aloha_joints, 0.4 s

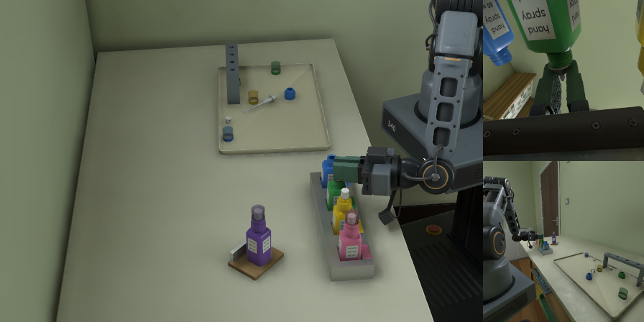R joints -53 38 112 -88 85 -28, 465 223 124, 80 -59 -8, 60 80 3, 10. Torso joints 408. Base. Camera 1086 1373 1082, -27 -76 -58, -93 36 -3
[-0.921, 0.669, 1.957, -1.541, 1.490, -0.487, 0.11, 0.408, 0.000, 0.000, 0.000]

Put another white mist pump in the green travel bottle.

[-0.921, 0.671, 1.960, -1.533, 1.487, -0.490, 0.28, 0.408, 0.000, 0.000, -0.001]
